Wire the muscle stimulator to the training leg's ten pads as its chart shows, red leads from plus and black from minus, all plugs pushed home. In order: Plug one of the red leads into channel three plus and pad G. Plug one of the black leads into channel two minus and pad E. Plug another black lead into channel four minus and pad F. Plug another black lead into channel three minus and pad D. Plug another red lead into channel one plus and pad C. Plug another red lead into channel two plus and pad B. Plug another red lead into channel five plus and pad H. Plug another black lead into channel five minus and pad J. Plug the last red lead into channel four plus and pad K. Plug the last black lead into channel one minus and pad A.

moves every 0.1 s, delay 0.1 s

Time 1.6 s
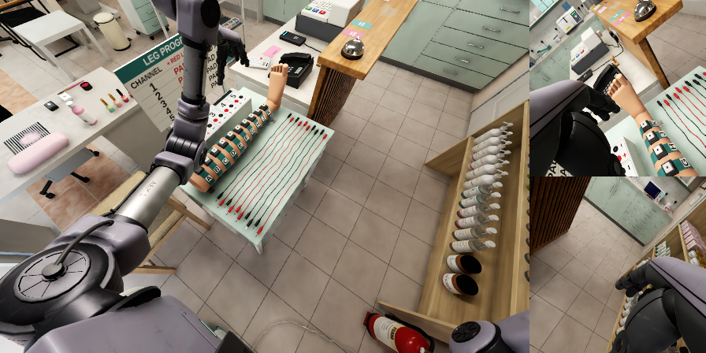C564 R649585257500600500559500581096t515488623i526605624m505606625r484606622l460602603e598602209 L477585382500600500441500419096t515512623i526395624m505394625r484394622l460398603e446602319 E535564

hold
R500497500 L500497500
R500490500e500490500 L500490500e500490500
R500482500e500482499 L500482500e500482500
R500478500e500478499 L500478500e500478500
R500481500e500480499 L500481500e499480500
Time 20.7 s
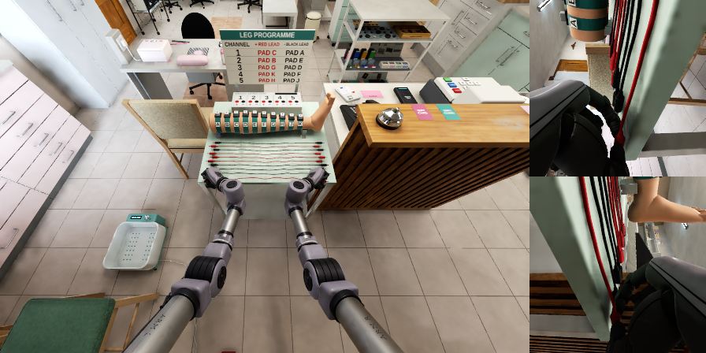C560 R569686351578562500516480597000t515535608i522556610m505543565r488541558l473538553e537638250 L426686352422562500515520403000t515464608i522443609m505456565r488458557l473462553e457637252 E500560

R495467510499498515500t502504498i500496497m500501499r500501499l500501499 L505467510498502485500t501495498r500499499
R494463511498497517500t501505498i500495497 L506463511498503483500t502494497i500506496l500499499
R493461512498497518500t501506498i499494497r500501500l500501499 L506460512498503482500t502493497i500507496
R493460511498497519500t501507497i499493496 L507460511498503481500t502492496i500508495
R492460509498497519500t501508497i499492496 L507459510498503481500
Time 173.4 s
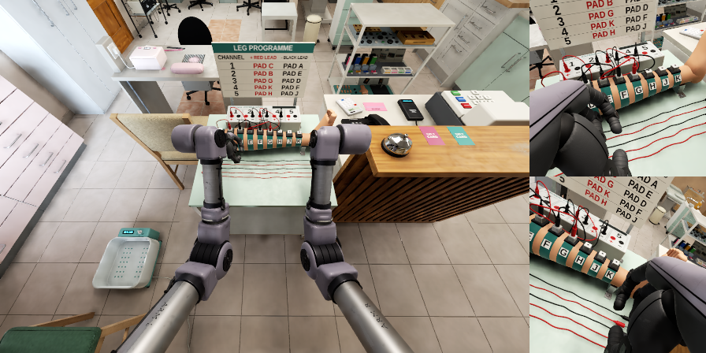C560 R545633351487599496509505600008t515530608i522563609m505543574r489540566l473537560e537629264 L475633350545589488502485401009t516470609i522437609m505456574r489460566l473462560e464629263 E500560

R518523503501504490500 L464523503503495519500
R518523503501504490500 L463524503503495520500
R518524503501504490500 L465523504503495519500
R518524504502504489500 L466523505502495519500
R518525504502504489500 L466525505503495520500
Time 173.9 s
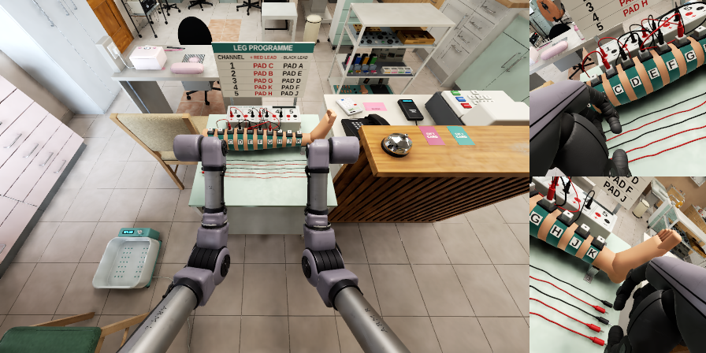C560 R552645349502600498516501599008t515530608i522563609m505543574r489540566l473537560e537635256 L456645349517598495514492401009t516470609i522437609m505456574r489460566l473462560e461634257 E500560

R516526504501504489500 L467526504503496520500
R516528504501504488500 L468528504503496520500
R515529504502503488500 L470528505503496519500
R514532505502502486500 L474533505502497520500
R512533505501501485500 L480534505502498519500
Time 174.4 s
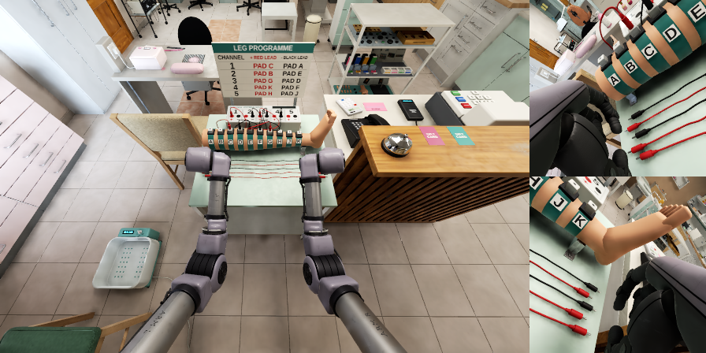C560 R565659355525597500523494597008t515530608i522563609m505543574r489540566l473537560e540637255 L436659355479598499523504403009t516470609i522437609m505456574r489460566l473462560e460636256 E500560

R508533505501500485500 L487533505501499517500
R506529504501499487500 L493530504501499514500
R503522503501499490500 L497522504501500511500
R502515502500500493500 L499516502501501507500
R501508501500500496500 L500508501
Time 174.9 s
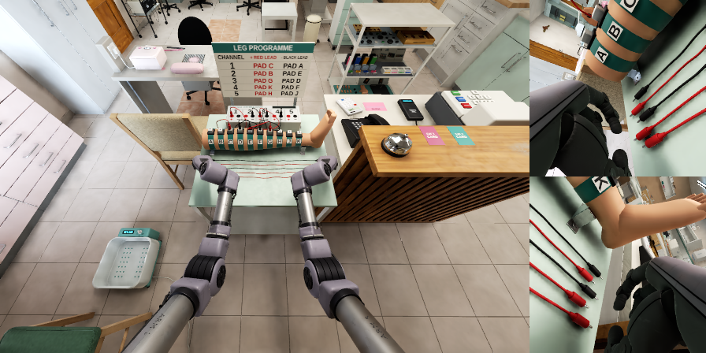C560 R568674354546589501521488597008t515530608i522563609m505543574r489540566l473537560e539640250 L427674354454589499524511403009t516470609i522437609m505456574r489460566l473462560e458639250 E500560

L500503500500500501500
R500500500
hold
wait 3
R499500501
hold
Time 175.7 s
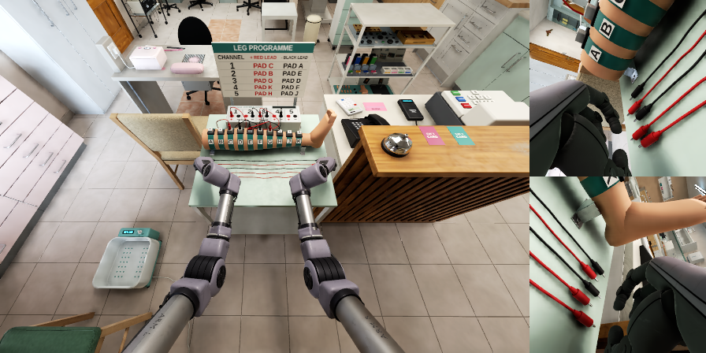C560 R569677354550587501520487597008t515530608i522563609m505543574r489540566l473537560e539640250 L427677354450587500522513403009t516470609i522437609m505456574r489460566l473462560e458639250 E500560

hold
hold
R500502500500500497500 L500502501500500503500
R500505501500500493500 L500505502500500507500
R500507501500500490500 L500507502501501510500
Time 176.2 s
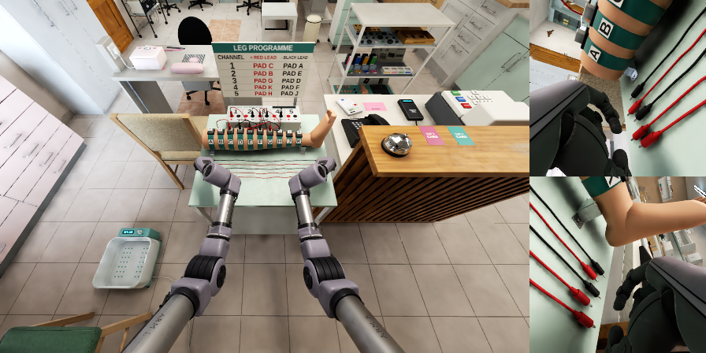C560 R570676358553585501520487597008t515530608i522563609m505543574r489540566l473537560e540638254 L428676358448585500522513403009t516470609i522437609m505456574r489460566l473462560e459638254 E500560

R499509502500500488500 L501509503501501513500
R499510502501500486500 L501511503500501514500
R499510502501500485500 L501511504500501515500
R499510502501500486500 L501510503501501514500
R499509502500500488500 L501509502501501512500
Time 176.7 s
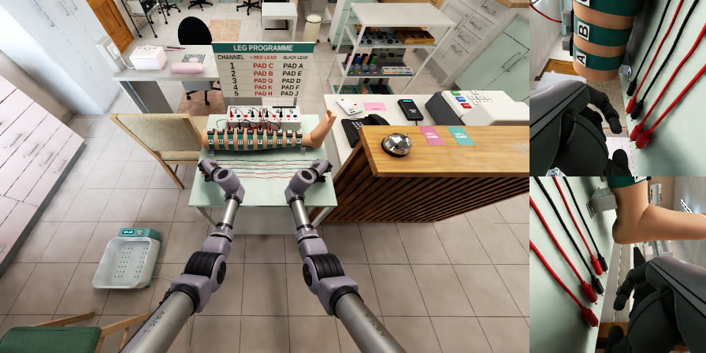C560 R569682355569572501517482597008t515530608i522563609m505543574r489540566l473537560e538638252 L427682356431572501518518403009t516470609i522437609m505456574r489460566l473462560e458638253 E500560

R500507501500500491500 L500507502501501509500
R500506501500500493500 L499507502500501507500
R500509499 L499508500
R501511499 L499510498500500501500
R501510497500500500500 L500509496
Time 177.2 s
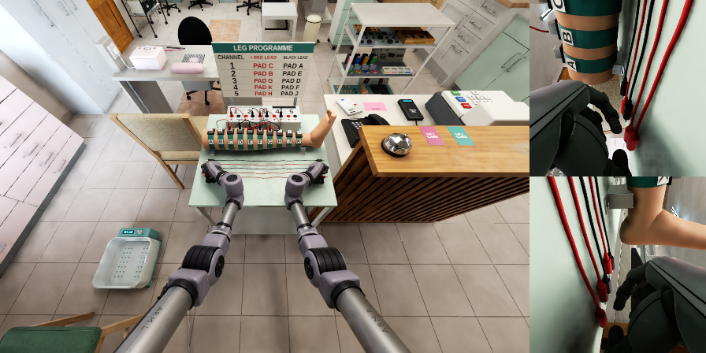C560 R570684359580560501514480597008t515530608i522563609m505543574r489540566l473537560e540634259 L428684360420560502513521403009t516470609i522437609m505456574r489460566l473462560e458634260 E500560

R500507495 L500506495
R500505493 L500504493
R500504492 L500504492
R500504492 L500503492
R500505492 L500503492
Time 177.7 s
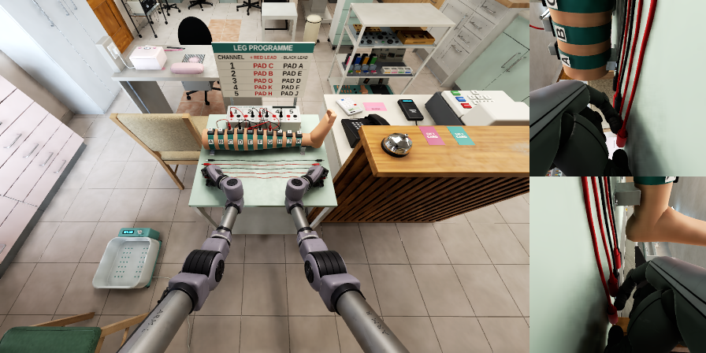C560 R569689353580560501514479597008t515530608i522563609m505543574r489540566l473537560e539637254 L426689354420560502513521403009t516470609i522437609m505456574r489460566l473462560e457637254 E500560

R500506494 L500503493
R500506495 L499504495
R500506496i500500501
hold
Lt501502500
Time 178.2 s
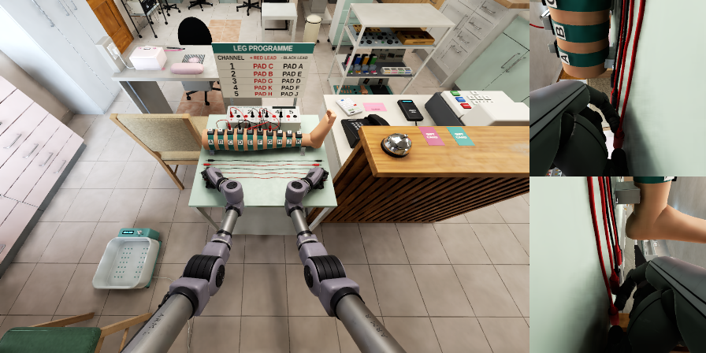C560 R570688355580560502514478597008t516530608i522562609m505543574r489540566l473537560e540638254 L428688355420560502513521403007t515469608i522437609m505456574r489460566l473462560e458638254 E500560

hold
Ri500502501 Lt501503501
hold
Rt501499501
hold
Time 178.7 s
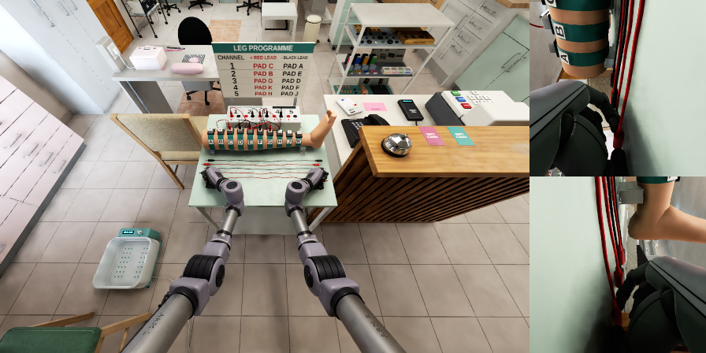C560 R570689354580560501514479597007t515531608i522562609m505543574r489540566l473537560e540638254 L428688355420560502513521403008t515469607i522437609m505456574r489460566l473462560e458638254 E500560

hold
Rt501503500i500496500 Lt501498501i500503500
Rt501505500i500495500 L500502499t501496501i500504500
Li500504500
Ri499495500 Lt501497500i500505500
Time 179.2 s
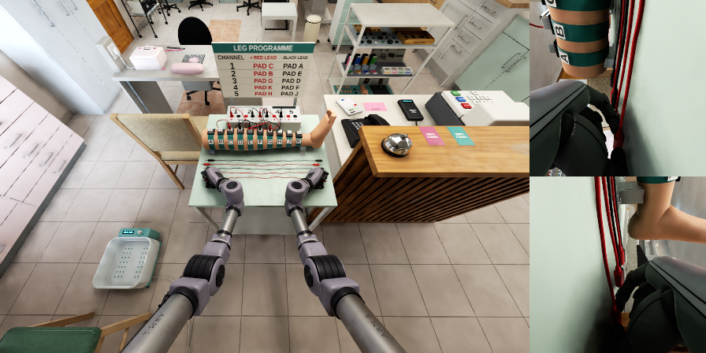C560 R570689354580560501514479597003t515534608i522560610m505543574r489540566l473537560e540638255 L428688355420560502513521403004t515467608i522439609m505456574r489460566l473462560e458638254 E500560

Rt500502500i500495500 Lt500498500
Rt500499500i500498499 Lt500498500i499505500
Rt501503498i500496497m500500498r500500498l500500498 Lt500501499i500501499
Rt501507496i499494495m500500497r500500497 L499503498t501497498i500504498m500500498r500500498l500500498
Rt501508496i499493496m500500497l500500497 Lt502493496i500507496m500500497r500500497
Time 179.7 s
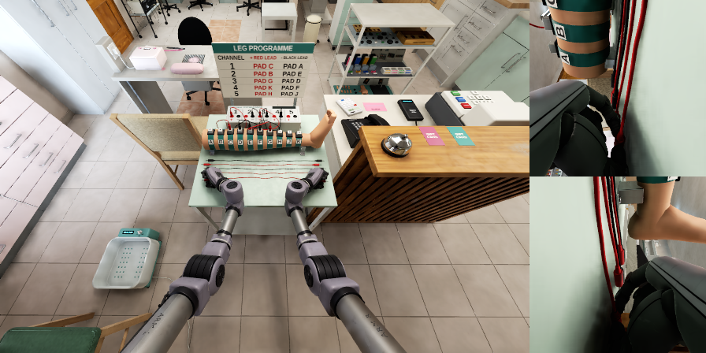C560 R570689354580560501514479597000t516535608i522557609m505543573r489540565l473537559e540638255 L428688355420560502513521403002t515466608i522442609m505456574r489460566l473462560e458638254 E500560

R500502499t501508497i499492497m500500497r500500497 Lt501492496m500500497l500500497
Rm500500497r500500497l500500498 Lt501492497i499508497m500500497r500500497
Rm500500497l500500498 Li499508496m500500497r500500497l500500498
Rm500500497r500500497l500500498 Lm500500497l500500498
Rm500500497l500500498 Lm500500497r500500497l500500498
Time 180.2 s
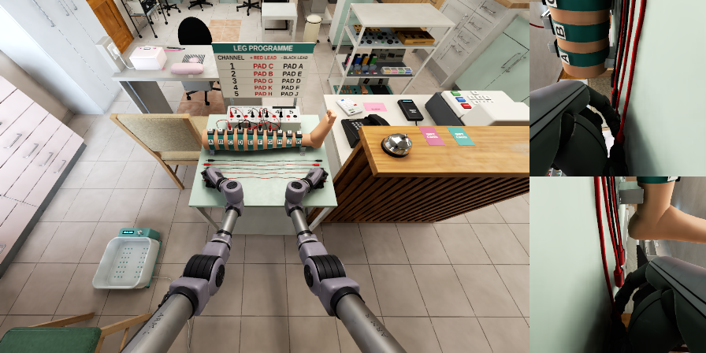C560 R570689355580560501514479597000t515535608i522556609m505543569r489540561l473537555e540638255 L428688355420560502513522403000t515464608i522443609m505456569r489460561l473462556e458638254 E500560

R500499499500500501500m500500497r500501497l500501498 L500499499499500499500m500500497l500500498
R499494501499500503500 L501494500499500497500
R498486504499499506500t502507497i500494497m500500497r500501498l500501498 L502486504499501494500t502494498i500507497m500500497r500499497l500499498
R497477508499499509500t502504498i500497498m500501498r500501498l500501498 L503478508499501491500t502496499i500505498m500500497l500499498
R496471509498498513500t502503499r500502499 L504471509498501488500t502497499i500504498m500499498
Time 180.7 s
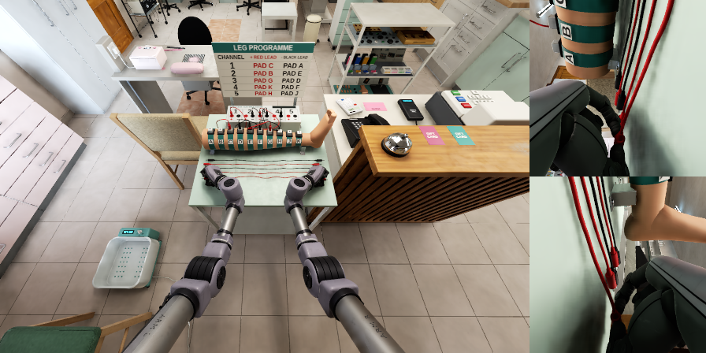C560 R569687352577564501515481597000t515535608i522556609m505543565r488541557l473538553e538639250 L427687352423564502514520403000t515464608i522443609m505456565r488459558l473462553e458640250 E500560

R494466510498498516500t502504498l500501499 L506466510498502484500t501496498i500504498r500498499l500499499
R493463510498497518500t501505498i500495498 L506462512498503482500t501495497i500505497
R492461510498497518500t501506497i500494497m500501499l500501500 L506460513498503482500t501494497i500506497l500499499
R491459508498497519500t501507497 L505459513498502482500t501493497i499507496m500500499l500499499
R488459504497497519500t501508497i499493496 L503460513497502481500t501492497i499508496
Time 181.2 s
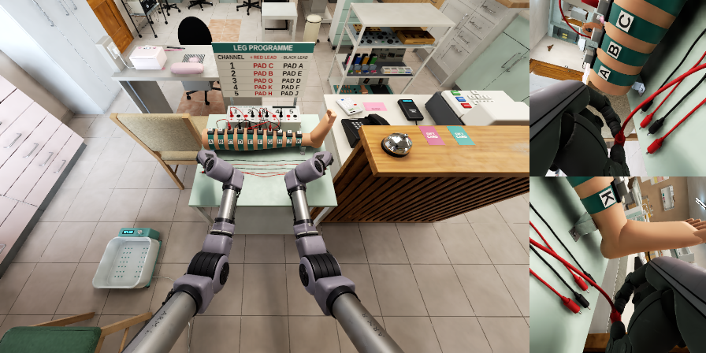C560 R564668357553585502514489598000t515535608i522557609m505545563r488543556l472540551e536638252 L431668358447585503514512402000t515465608i522443609m505455563r488457556l472460551e460637252 E500560

R485458499497497519500t502508496 L501458514497503481500
R482457495497497519500t502509496i499491495 L499456516497503481500t502491496i499509495
R481455491498497519500 L498456516497502481500
R479454489498497518500 L496455516498502481500
R479455488497498518500 L496455516498503482500
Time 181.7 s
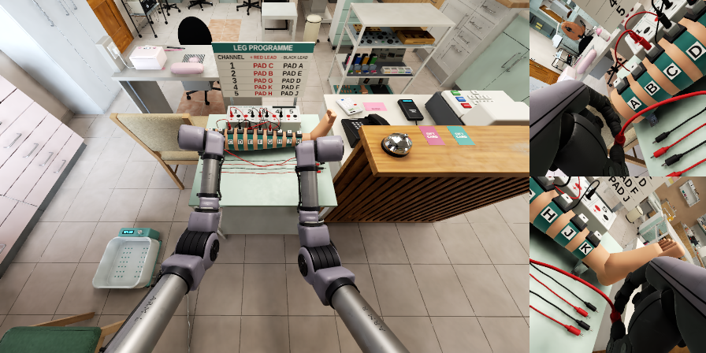C560 R554646355521598501510497599000t515535608i522557610m505545563r488543556l472540551e534633258 L432646366479598500512503401000t515464608i522443609m505455562r488457556l472460551e454627265 E500560

R479455488496498519500 L496455516498503482500
R479455488497498519500 L497455517498502481500
R480458488497498518500 L496458516497502482500
R484465490497498515500 L497464513498502485500
R488471493497498512500 L498471510499502488500
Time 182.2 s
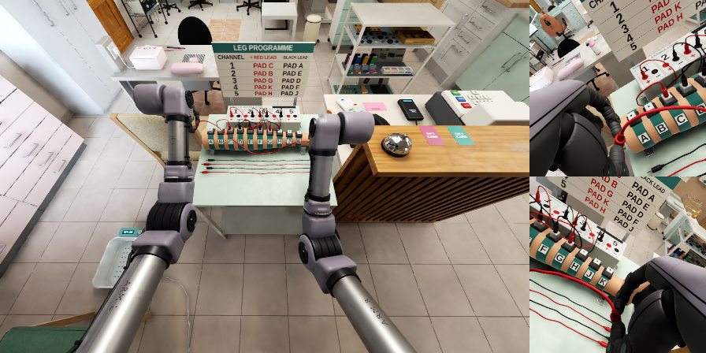C560 R542623348489599497505503600000t515535608i522557610m505545563r488543556l472540551e534626265 L431623374511599496507496400000t515464608i522443609m505455562r488457556l472460551e442609279 E500560

R492482495498499508500 L498482506499501492500t502492497i499508496
R496493498 Lt502495498i499505497
R500499499t502508497i499492496r500500499l500500499 Lt502496499i500504498m500500501
Rt502505498i500495497 Ll500500501
Rt502504499i500496498m500500501r500500501 Lr500501501
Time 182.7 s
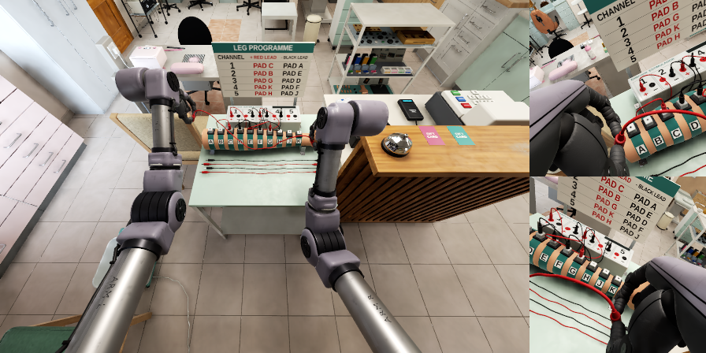C560 R539616347481598495503506600000t515535608i522557610m505545563r488543556l472540551e536622268 L431617376520598495505494400000t515465608i522443610m505455563r488457556l472460551e438600282 E500560

Rr500500501l500500501 Lm500500501
Rm500499501
L500500501
hold
hold
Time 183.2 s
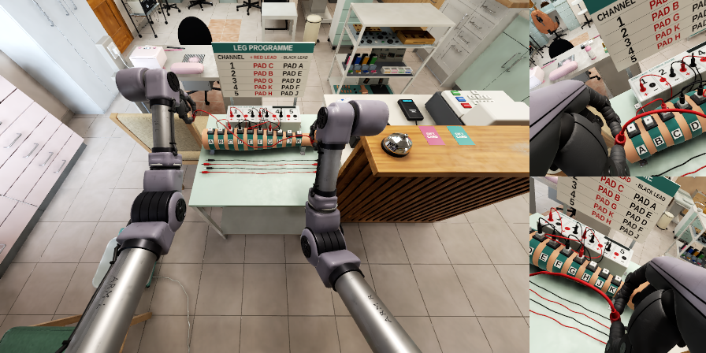C560 R539617347481598495503506600000t516535608i522557610m505544564r488543557l472540552e536622268 L431617377520598495505494400000t515465608i522443610m505455564r488458557l472460552e438600282 E500560

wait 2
B504501500
B512503500
B524505500
B535506500
L500500501 B545508500
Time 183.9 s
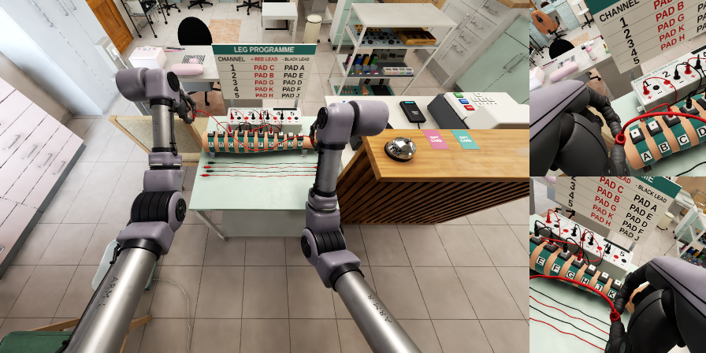C560 R540618347481598495503506600000t516535608i522557610m505544564r488543557l472540552e536624268 L432619377520598495505494400000t515465608i522443610m505455564r488458557l472460552e438602283 E500560

B553510500
B560511500
B564512500
B566512500
B566512500
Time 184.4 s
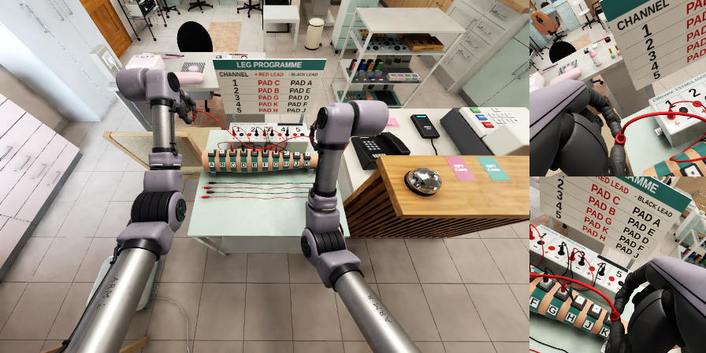C560 R541615349481598495503506600000t516535608i522557610m505544564r488543557l472540552e538621267 L433615380520598495505494400000t515465608i522443610m505455564r488458557l472460552e440599281 E500560

B564512500
B562512500
B557511500
B549509499
B539507499
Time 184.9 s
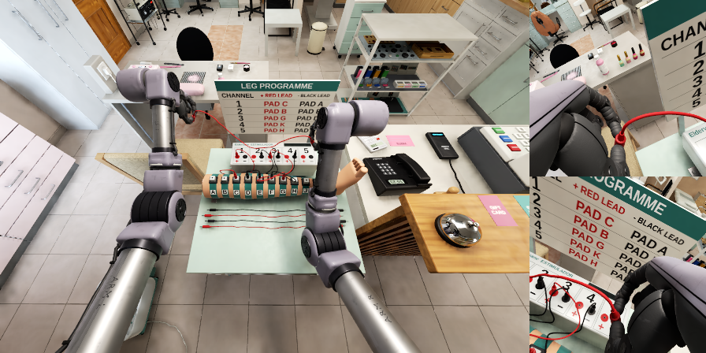C560 R541615350481598495503506600000t516535608i522557610m505544564r488543557l472540552e538621268 L434615381520598495505494400000t515465608i522443610m505455564r488458557l472460552e440598283 E500560

B529506500
B519504501
hold
hold
hold
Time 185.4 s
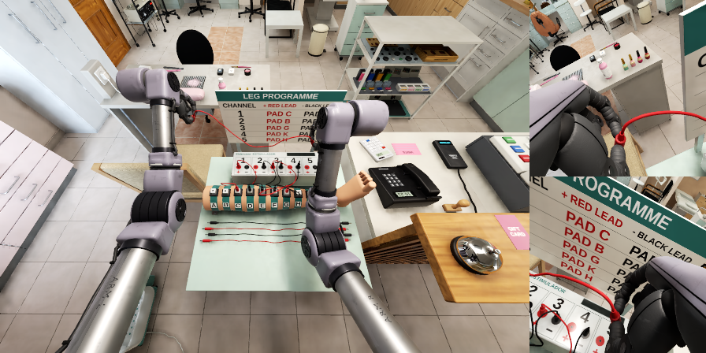C560 R542616347481598495504506600000t516535608i522557610m505544564r488543557l472540552e539621268 L435616378520598495504494400000t515465608i522443610m505455564r488458557l472460552e441599283 E500560

hold
hold
hold
R490505502499497503500t500506498i499495498m500500501r500499501 L505502492499502498500i499506497
R480510505499494506500t501509496i500492496 L510504483498505496500t502492497i500508495
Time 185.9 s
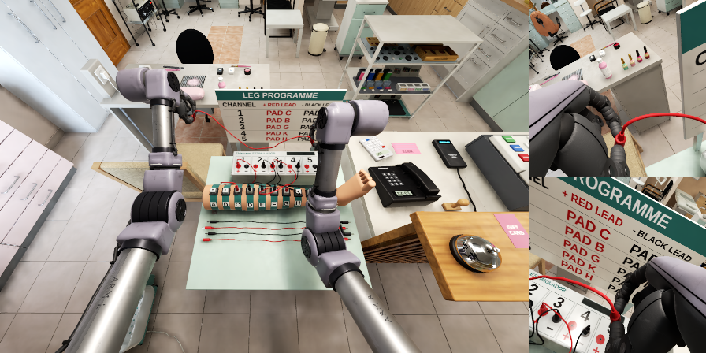C560 R542616347480598495503506600000t516535608i522557610m505544564r488543557l472540552e539621268 L435616378520598495504494400000t515465608i522443610m505455564r488458557l472460552e441599283 E500560

R470516506498491509500t501510495i499491495m500501500r500500499 L514507474497507493500t502491496i499509494
R463518508498490511500t502510495i499490494r500501499 L517508470496509492500t502489495i499511493m500500499
R457521509497488513500m500500499 L521509465495511490500t503487493i499513491r500499499
R454523511497487514500t503512494i499488493m500500499l500500499 L523510462495512489500t503485492i499515490l500500499
R453525511497487515500t503514492i499486491 L523511461495512489500t504483491i499516489
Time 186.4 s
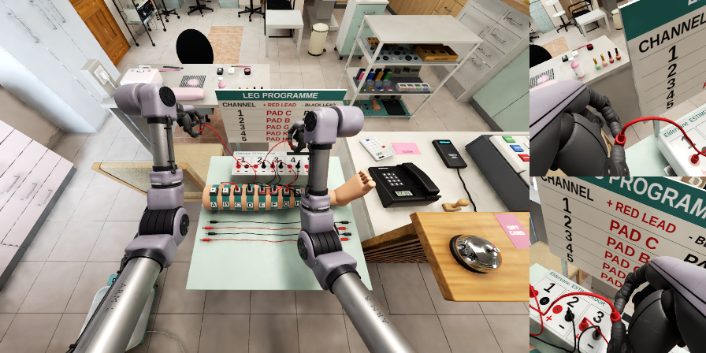C560 R523625351464592485483510598000t514536608i522557610m505545564r488543556l472540552e536622267 L444620362531594486488489401000t515464608i522444610m505455563r488457556l472460552e439611278 E500560

R452526511498487515500t504516491i499484489 L523511460494512489500t504481489i499518487
R453527511498487514500t504518490i498483488 L523510461494511489500t504480489
R454530511498488513500t505520488i499481486 L522510462495511489500
R462536508499492510500 L520509466495511490500i499519486
R472540506500496506500 L517507471496509492500
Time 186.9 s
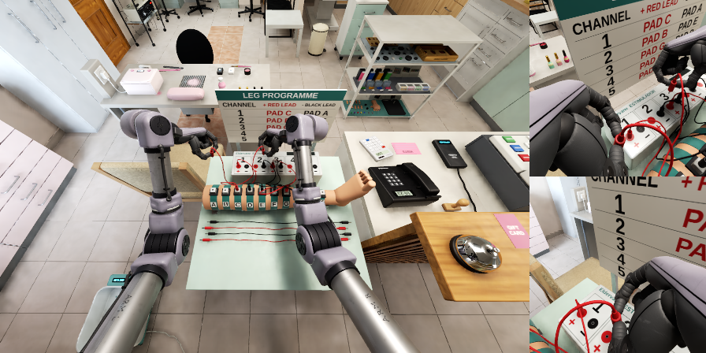C560 R500637356449581471460508591000t513536608i522557610m505545563r488543556l472540551e535618270 L456624343543586472469485406000t514464608i522443610m505455563r488457556l472460551e437625268 E500560

R482540504500498503500t506519489 L514506477497507493500
R491532503 L510504484497505495500
R497523502 L505502492498503497500
R499515501 Lt506483490i499518487m500500499
R500508500t506518490i499482487r500500499 Lt505487494i499514491m500499499r500500499
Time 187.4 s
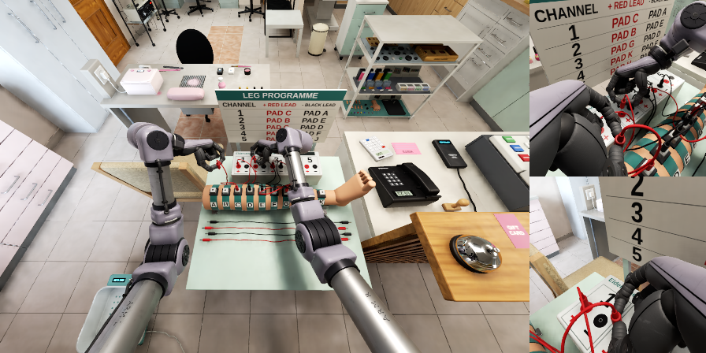C560 R491655357446578468456507590000t513536608i522557610m505545563r488543556l472540551e534616271 L462627332547580463457485411000t513464608i522443610m505455563r488457556l472460551e436631262 E500560

Rt505513493i499486491m500500499 Lt504492496i499510493
R501500500t504509496i499490494 L500500500
hold
Lt503491496i499510494
hold
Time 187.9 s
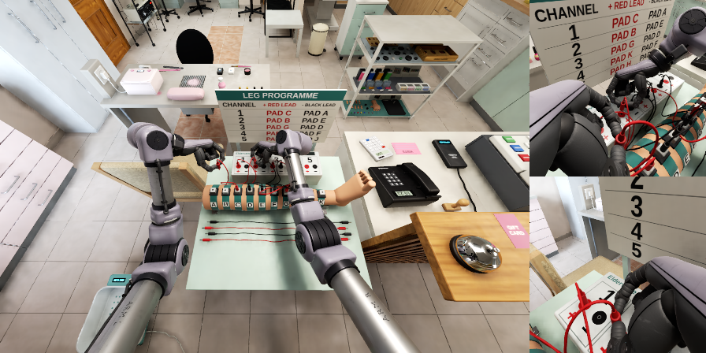C560 R491657357446578468456506590000t515536608i522557610m505545562r488543555l472540551e534616271 L462627332547580463457485411001t515465608i522444609m505454562r488457555l472460551e436631262 E500560

hold
L500500499
hold
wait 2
R501501500499500500500
R501502500497500499500
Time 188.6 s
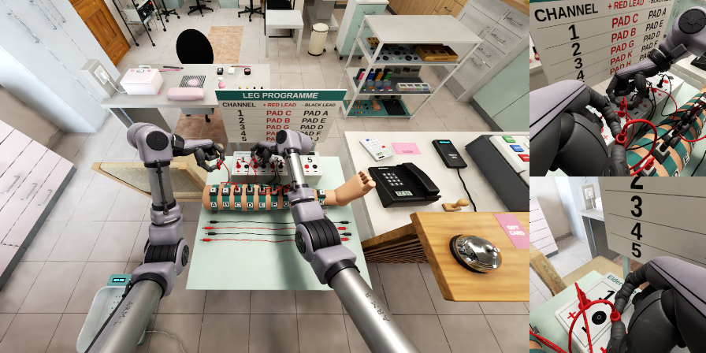C560 R491657357446578468456506590000t515536608i522557610m505545562r488543555l472540551e534617271 L462627332547580463457485411001t516465609i522444609m505454562r488457555l472460551e435631262 E500560

R500503500
R500504500498500500500
R500505499499500500500
R500504500
R499504500
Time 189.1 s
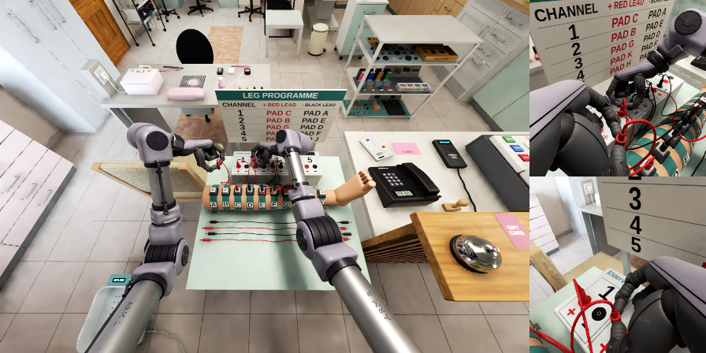C560 R491658357447577465456510589000t515536608i522557610m505545562r488543555l472540551e535615272 L462627332547580463457485411001t516465609i522444609m505454562r488457555l472460551e435631262 E500560

R500504500
hold
R500502500
hold
Rt503510495i499489493
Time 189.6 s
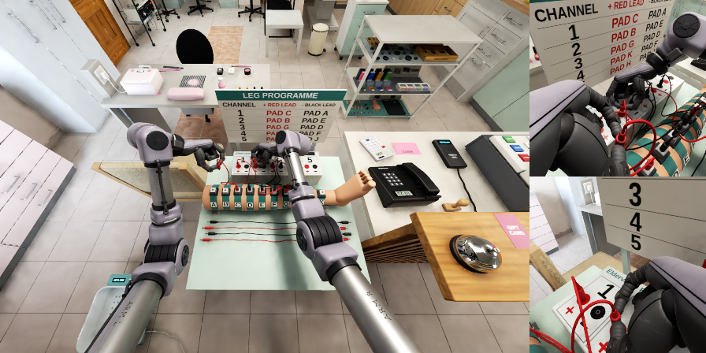C560 R491660357447577466456510589000t515536608i522557610m505545562r488543555l472540551e535615272 L462627332547580463457485411001t516465609i522444609m505454562r488457555l472460551e435631262 E500560

Rt503512494i499487492
Rt504515492i499485490
R500502499t504517490i499483488
R500504499t504519489i498481487
R500506498t504520488i498481486
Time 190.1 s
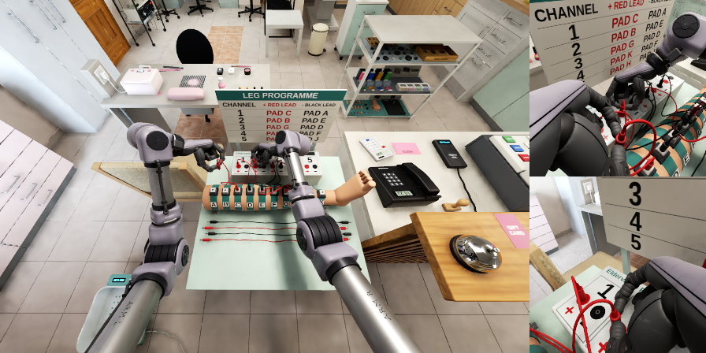C560 R491660357447577466456510589000t515536608i522557610m505545562r488543555l472540551e535615272 L462627332547580463457485411001t516465609i522444609m505454562r488457555l472460551e436631262 E500560

R500507498t503520488i498480486
R500508497
R500508498
R500509497
R501510497
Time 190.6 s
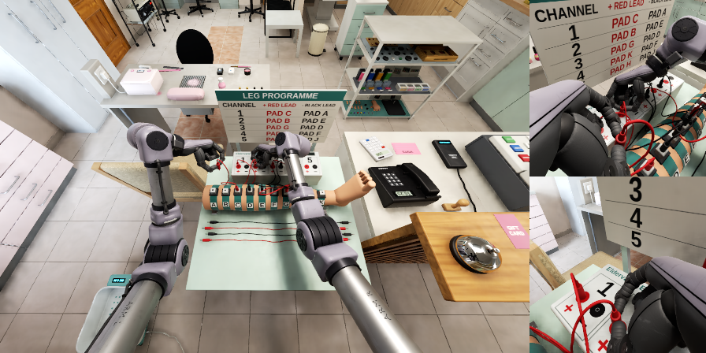C560 R491661357447577466456509590000t514536608i522557610m505545562r488543555l472540551e535615272 L462627332547580463457485411001t516465609i522444609m505454562r488457555l472460551e435631262 E500560

R500511496
R500511496
hold
hold
hold
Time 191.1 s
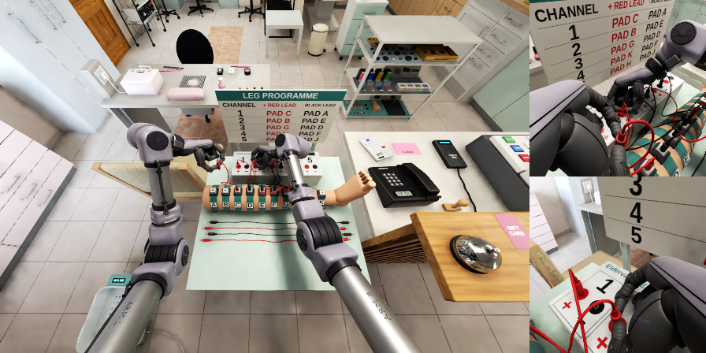C560 R491663357447578466457509590000t514536608i522557610m505545562r488543555l472540551e535615272 L462627332547580463457485411001t516465609i522444609m505454562r488457555l472460551e436631262 E500560

Rt504518491i498482488m500500501r500500501l500500501
R500505497t503509496i499491494m500499505r500498505l500499504 L500501501
R500504497t502498500i500502499m500498510r500500507l501497506 L501507507501500498500
R500503497t502494501i501506500m500500508r500498508l500499505 L502514513502500495500
R500501497t502492501i501507500m500500506r500498506l500499505 L502523509502500493500
R500497499t500493501i500506500m500500504r500498504 L501527498503500494500t501489495r500500501
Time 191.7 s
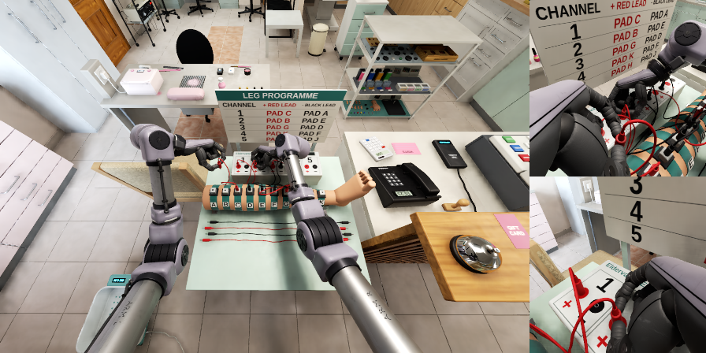C560 R491664357447578466456510589002t515535607i522560609m505543571r488542562l473538556e535615272 L463630335550579464456487411001t516465609i522444609m505454562r488457555l472460551e435631262 E500560

R500493500t499498500i500502500 L501526480502500496500t502487494i499512493
R500489500i500499500m500500501 L501522468t502488494i499511493
R500481499t500501500 L500522471t502491496i499509494
R503474498500501500500 L500523481t502490495i499510493
R513470493499504499500 L500518492t502491496i499509494
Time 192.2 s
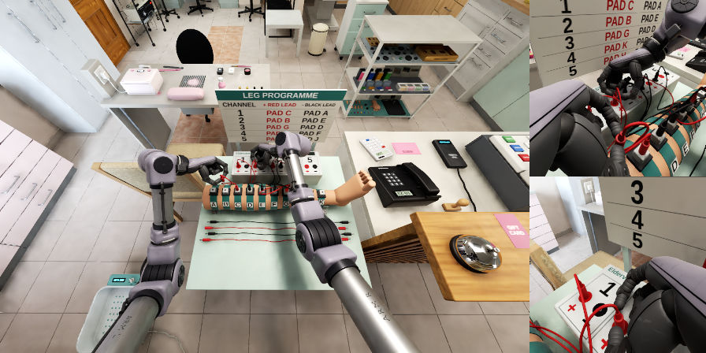C560 R491659356447577466456510589009t515529608i522563610m505543574r489540566l473538559e534616271 L463643326555576466455492411000t515464608i522444610m505454562r488457556l472460551e432641249 E500560

R523469484499507499500 L500513496
R530472478498509499500 L500506499
R534474477498510499500 L500502500
R536476477498510498500
R537477476498510498500
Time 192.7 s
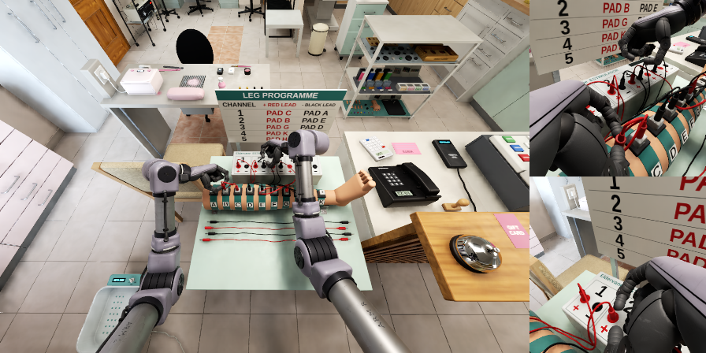C560 R503643348444578472469512594009t516530608i522563609m505544574r489540566l473538559e535627262 L463648324555576466455492411000t515464608i522444610m505454562r488457556l472460551e431643245 E500560

R537477475498511498500
R536478476498510499500
R533480478498509499500
R527484482498507499500
R520488486498506499500
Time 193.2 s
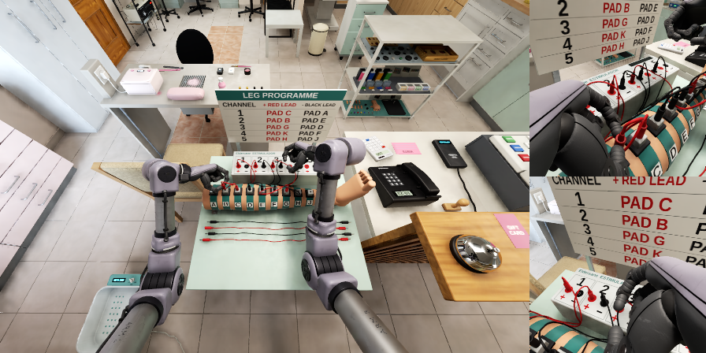C560 R522631336442579482488514598009t516530608i522563609m505544574r489540566l473538559e541635255 L463648324555576466455492411000t515464608i522444610m505454562r488457556l472460551e431643245 E500560

R515491490498504499500
R508495495
hold
R500500500500500500500
hold
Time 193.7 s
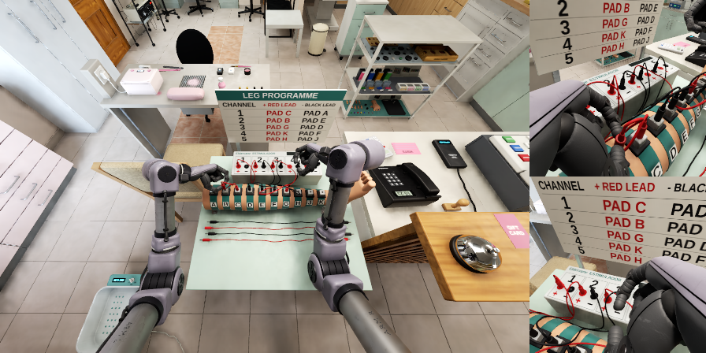C560 R528627332442580484495516599009t516530608i522563609m505544574r489540566l473538559e545637254 L463648324555576466455492411000t515464608i522444610m505454562r488457556l472460551e431643245 E500560

hold
L500501500498500500500
L500502500497500501500
L500504501497500501500
L500505501497500501500
L500505500
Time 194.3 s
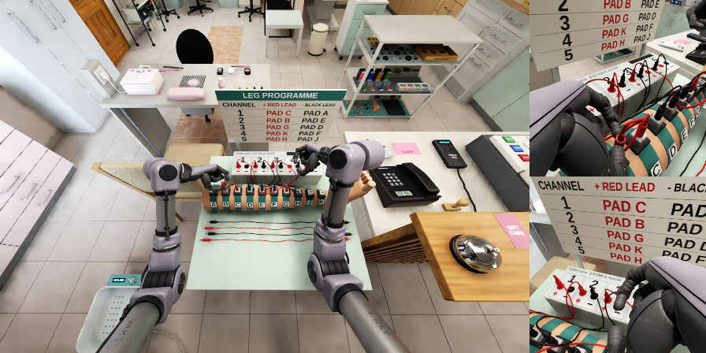C560 R528627332442580484495516599009t516530608i522563609m505544574r489540566l473538559e545637254 L463649324554576463455489411000t515464608i522444610m505454562r488457556l472460551e432642246 E500560

L500505500
L500505500
L500504500
hold
R500500500 L500502499t502490495i499510494
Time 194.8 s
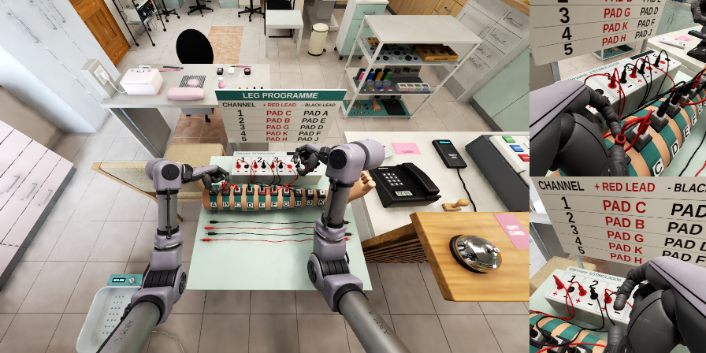C560 R528627332442580484495516599009t516530608i522563609m505544574r489540566l473538559e545637254 L463651324554575462455487411001t515464608i522444609m505454562r488457556l472460551e433642246 E500560

Lt503488494i499512492
Lt503486493i499514491
L500502499t504483491i499516489
L500503499t504481489i499518487
L500504499t504480489i499519487
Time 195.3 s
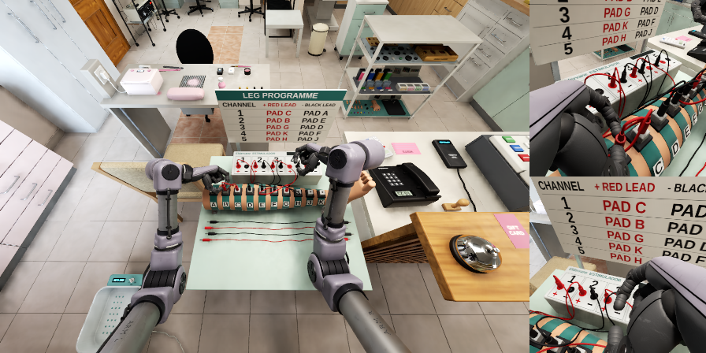C560 R528627332442580484495516599009t516530608i522563609m505544574r489540566l473538559e545637254 L463651324554575462455487411001t515464608i522444609m505454562r488457556l472460551e433643246 E500560

L500505498
L500507498
L500507498
L500507498
L500508497
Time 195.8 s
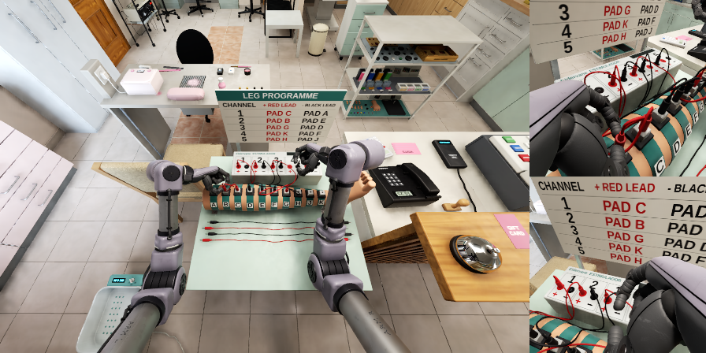C560 R528627332442580484495516599009t516530608i522563609m505544574r489540566l473538559e545637254 L463653324554575462455488411000t515464608i522444609m505454562r488457556l472460551e433643245 E500560

L500509497
L500509497
L500509497
hold
hold
